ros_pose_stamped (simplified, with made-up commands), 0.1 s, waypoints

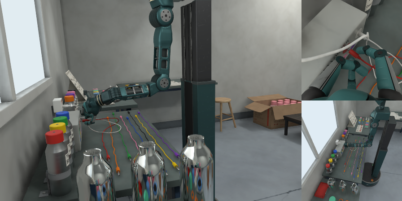R 523 -66 99, 45 -54 -72, -89 -21 -40, 32, tips 0 29 105, 19 11 149, -19 11 150. Base. Camera 497 1277 447, -25 -95 -20, -96 26 -5
pose: {position: {x: 0.5232, y: -0.0656, z: 0.0988}, orientation: {x: 0.681, y: -0.628, z: 0.374, w: 0.049}}
gripper: {position: 0.0323}
thumb: {thumb_x: 0.0000, thumb_y: 0.0295, thumb_z: 0.1055}
index: {index_x: 0.0194, index_y: 0.0112, index_z: 0.1493}
middle: {middle_x: -0.0186, middle_y: 0.0107, middle_z: 0.1505}
base: {forward: 0.0000, left: 0.0000, turn_left: 0.000}

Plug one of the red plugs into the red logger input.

pose: {position: {x: 0.5224, y: -0.0654, z: 0.0984}, orientation: {x: 0.683, y: -0.626, z: 0.372, w: 0.051}}
gripper: {position: 0.0367}
thumb: {thumb_x: 0.0000, thumb_y: 0.0294, thumb_z: 0.1051}
index: {index_x: 0.0217, index_y: 0.0128, index_z: 0.1495}
middle: {middle_x: -0.0204, middle_y: 0.0117, middle_z: 0.1507}
base: {forward: -0.0001, left: 0.0000, turn_left: 0.000}
